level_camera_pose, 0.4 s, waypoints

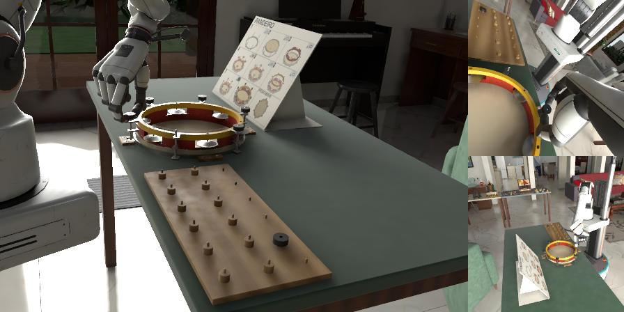R -235 370 1091, -1 100 0, -36 0 -93, 11, tips 25 44 154, 26 88 156, 9 64 89, -13 61 80, -32 59 72. Base. Camera 426, 2 38 92, 100 -6 0
R441593523499600500464500407011t500500500i500500500m500500500r500500500l500500500 B500500500

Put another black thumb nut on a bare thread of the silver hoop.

R441593522500600500547500411014t500498500i500503499m500500501r499500500l501500500
